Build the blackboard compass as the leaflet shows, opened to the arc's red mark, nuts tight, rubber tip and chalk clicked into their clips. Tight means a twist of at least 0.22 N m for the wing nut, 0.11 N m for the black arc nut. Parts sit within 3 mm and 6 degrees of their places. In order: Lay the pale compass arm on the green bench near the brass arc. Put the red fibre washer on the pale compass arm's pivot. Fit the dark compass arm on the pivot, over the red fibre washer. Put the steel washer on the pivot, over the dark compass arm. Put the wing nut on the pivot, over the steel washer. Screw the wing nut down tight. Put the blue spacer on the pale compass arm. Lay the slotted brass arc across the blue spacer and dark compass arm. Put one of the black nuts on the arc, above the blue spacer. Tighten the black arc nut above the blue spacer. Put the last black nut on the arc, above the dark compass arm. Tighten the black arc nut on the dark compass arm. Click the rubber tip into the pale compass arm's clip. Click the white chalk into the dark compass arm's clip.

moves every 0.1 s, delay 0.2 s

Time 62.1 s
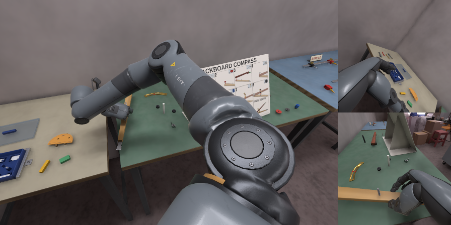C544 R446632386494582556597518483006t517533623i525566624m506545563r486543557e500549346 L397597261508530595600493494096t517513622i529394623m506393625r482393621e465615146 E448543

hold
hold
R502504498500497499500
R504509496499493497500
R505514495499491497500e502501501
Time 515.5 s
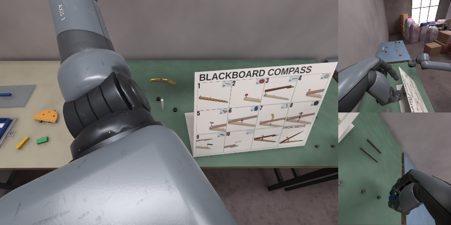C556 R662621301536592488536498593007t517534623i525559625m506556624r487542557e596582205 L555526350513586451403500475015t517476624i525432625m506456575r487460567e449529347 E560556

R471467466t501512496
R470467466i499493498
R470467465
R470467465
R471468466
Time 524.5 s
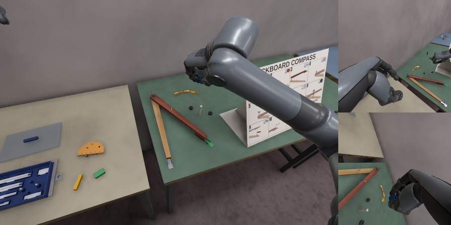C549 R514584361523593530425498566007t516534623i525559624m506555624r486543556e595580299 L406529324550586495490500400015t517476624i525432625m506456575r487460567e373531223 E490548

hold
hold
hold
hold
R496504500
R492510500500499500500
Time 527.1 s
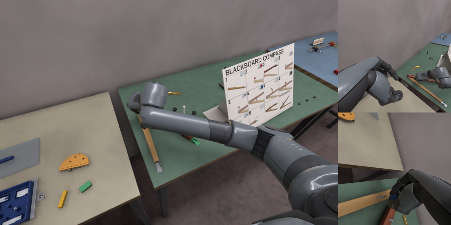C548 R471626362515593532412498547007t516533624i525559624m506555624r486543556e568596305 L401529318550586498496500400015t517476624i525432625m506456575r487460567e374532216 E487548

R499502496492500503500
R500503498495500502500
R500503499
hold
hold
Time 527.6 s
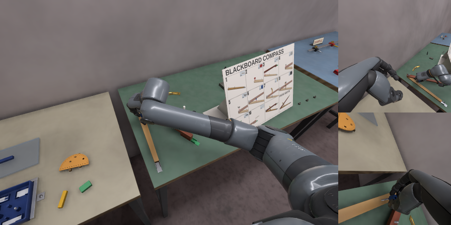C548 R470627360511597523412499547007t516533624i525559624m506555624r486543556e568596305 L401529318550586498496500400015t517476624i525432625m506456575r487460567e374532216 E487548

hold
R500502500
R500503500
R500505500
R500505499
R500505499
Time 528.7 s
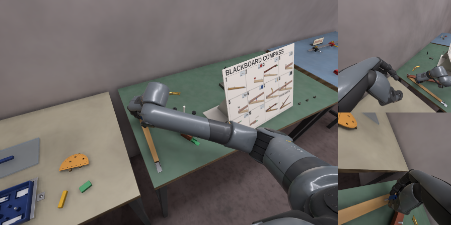C548 R470630360511597523412499547007t516533624i525559624m506555624r486543556e567597304 L401529318550586498496500400015t517476624i525432625m506456575r487460567e374532216 E487548

R500505500
R500509500
R500511500
R500509500
R500506499t501506498i500497499m500498499
R500504499t500502500i500499500m500499500
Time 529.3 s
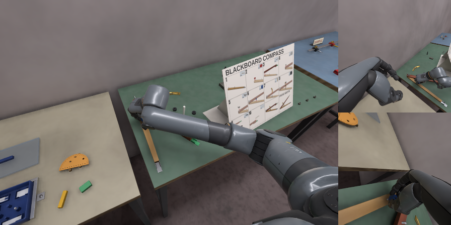C548 R470634360511597523412499547007t516533624i525559624m506555624r486543556e567599303 L401529318550586498496500400015t517476624i525432625m506456575r487460567e374532216 E487548

Rt500499500i500501500m500501500
Rt500499500i500501500m500501500
Rt500498500i500502500m500502500
Rt500498500i500502500m500503500
Rt500495500i501506500m500508500r500499502
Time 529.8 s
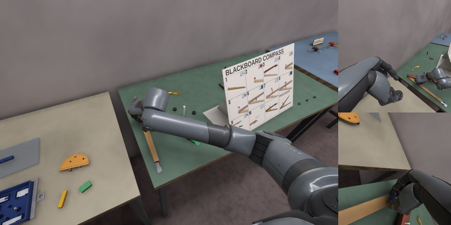C548 R470635360511597523412499547010t516532624i525560625m506556625r486543556e567599303 L401529318550586498496500400015t517476624i525432625m506456575r487460567e374532216 E487548

Rt500495500i501506500m500510500r500499505
Rr500499505
Rr500499505
Rr500499505
Rr500499504
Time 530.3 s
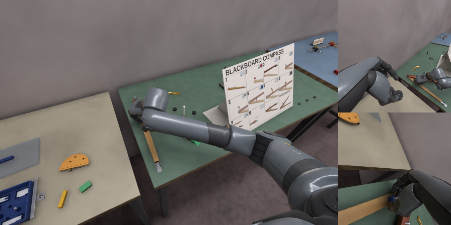C548 R470635360511597523412499547024t516526624i525567625m506567625r487542561e567599303 L401529318550586498496500400015t517476624i525432625m506456575r487460567e374532216 E487548

R501499500r500499503
R501497500
R500494500
R500488500
R500482500
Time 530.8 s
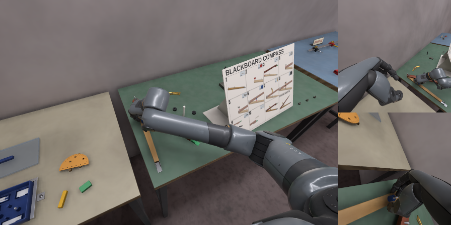C548 R470635360511597523412499547025t516526624i525567625m506568625r487540566e568599303 L401529318550586498496500400015t517476624i525432625m506456575r487460567e374532216 E487548

R500476500
R500473500
R500477500
R500485500
R500492500
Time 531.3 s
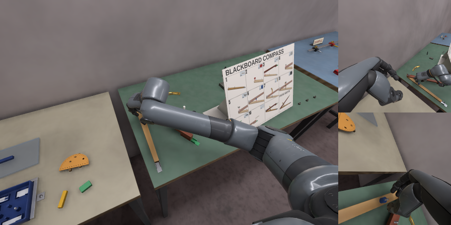C548 R470623360511597523412499547025t516526624i525567625m506568625r487540566e567595306 L401529318550586498496500400015t517476624i525432625m506456575r487460567e374532216 E487548

hold
hold
hold
R505496498498501502500
R511491495495502503500
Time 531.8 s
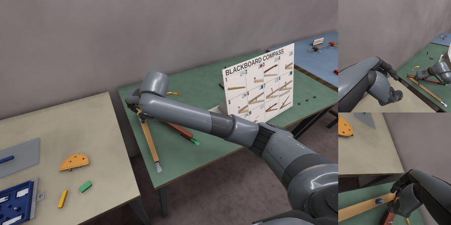C548 R470621360511597523412499547025t516526624i525567625m506568625r487540566e567594307 L401529318550586498496500400015t517476624i525432625m506456575r487460567e374532216 E487548

R519484491492504505500e518497496
R527478487489506507500e525496493
R535472483485507509500
R540467481483508511500
R543465480482509512500
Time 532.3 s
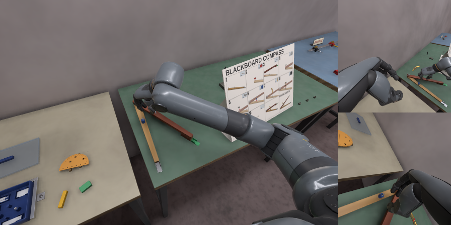C548 R481611353502600506416498555025t516526624i525567625m506568625r487540566e578593303 L401529318550586498496500400015t517476624i525432625m506456575r487460567e374532216 E487548

R544465479482509513500
R543465479483509513500
R542466479483509513500
R538470481485508512500
R532475485488506510500
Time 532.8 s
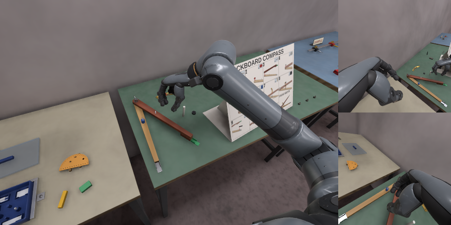C548 R503592341476594477427498568025t516526624i525567625m506568625r487540566e595594290 L401529318550586498496500400015t517476624i525432625m506456575r487460567e374532216 E487548

R523482489491504507500
R515489493494503505500
R507495497
R502498499498500501500
hold
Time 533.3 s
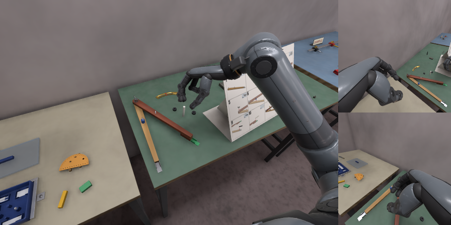C548 R513584335463587467433499574025t516526624i525567625m506568625r487540566e600595282 L401529318550586498496500400015t517476624i525432625m506456575r487460567e374532216 E487548

hold
B500500499
B500500493
B500500482
B500500467
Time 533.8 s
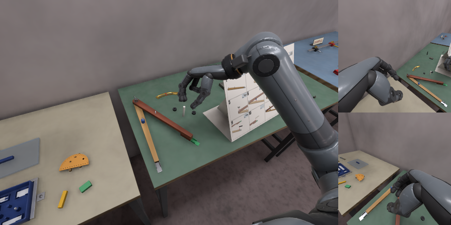C548 R514584335463586466432500574025t516526624i525567625m506568625r487540566e600596282 L401529318550586498496500400015t517476624i525432625m506456575r487460567e374532216 E487548

L502500501 B500500454
R502500501 B500500443
L502499501 B500500435
R501500500 B500500429
L501500500 B500500425
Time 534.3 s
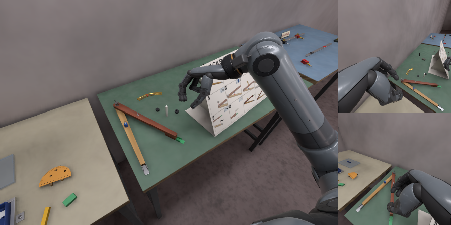C548 R514584335463586466432500574025t516526624i525567625m506568625r487540566e600595282 L401529318550586498496500400015t517476624i525432625m506456575r487460567e374531216 E487548

R501500500500501500500 B500500423
B500500424
B500500427
R500500499 B500500433
B500500441
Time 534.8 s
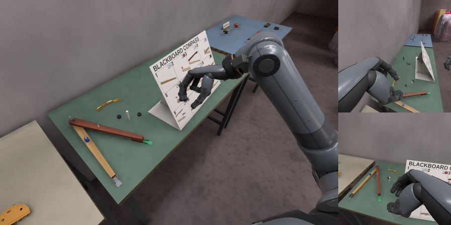C548 R514584335462586466433500574025t516526624i525567625m506568625r487540566e600596282 L402529319550587498496500400015t517476624i525432625m506456575r487460567e374531216 E487548

B500500451
L499499499 B500500462
B500500475
R498500500 L498500499 B500500488
R497500500500499500500
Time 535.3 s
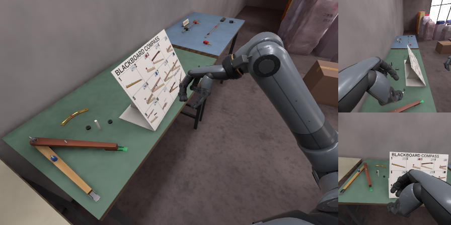C548 R514584335462586466433500574025t516526624i525567625m506568625r487540566e600596281 L402529318550587498496500400015t517476624i525432625m506456575r487460567e374531216 E487548

hold
L499500499
R501499500
L501500500
hold
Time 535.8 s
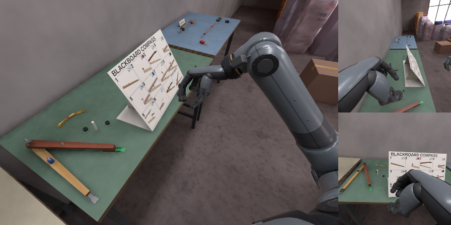C548 R513584335463586466432500574025t516526624i525567625m506568625r487540566e600596282 L401529318550586498496500400015t517476624i525432625m506456575r487460567e374532216 E487548

hold
hold
E512501
E538501
E572502
E600502
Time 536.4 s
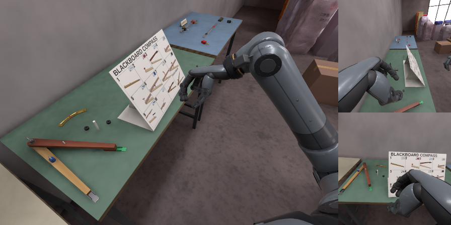C548 R519584335461586468436500577025t516526624i525567625m506568625r487540566e602595277 L406529323550586496491500400015t517476624i525432625m506456575r487460567e373532222 E490548

E613503
E607503
E582502
hold
hold
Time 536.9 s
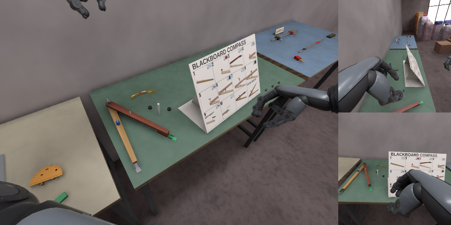C549 R569583310450586492484500599025t516526624i525567625m506568625r487540566e612595218 L466529357541586471442500419015t517476624i525432625m506456575r487460567e387531287 E521549

hold
hold
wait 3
Li500499500
Lt500507501i501491502
Lt499519502i502478502
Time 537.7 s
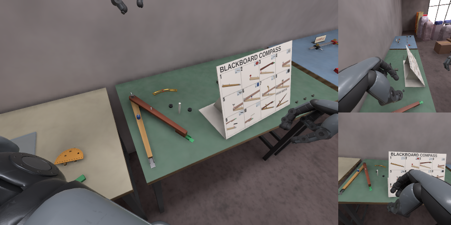C549 R575583304450586496492500600025t516526624i525567625m506568625r487540566e611595209 L476529359538586468436500423015t517476624i525432625m506456575r487460567e392531295 E525549

Lt500530500i503469500
Lt500530497i503473497
hold
hold
hold
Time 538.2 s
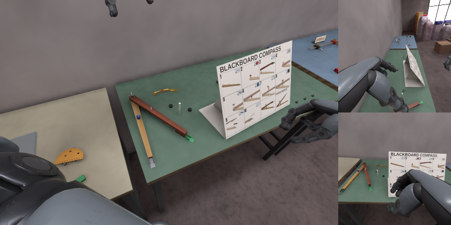C549 R575583304450586496492500600025t516526624i525567625m506568625r487540566e611595209 L476529359538586468436500423067t517510623i529396624m506456575r487460567e392531295 E525549

hold
L498502501500499500500t500499500i500501500
L496504503500498501500t500498501i500503501
L493508507501497501500t500494502i499506502r500500499
L491511509502496501500i500505501
